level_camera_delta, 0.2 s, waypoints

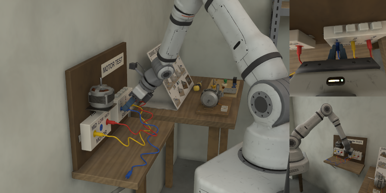R -75 500 1310, -62 76 20, 31 0 95, 11. Base. Camera 619, 0 33 94, 100 1 0

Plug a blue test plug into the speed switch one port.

R502500499500500501489
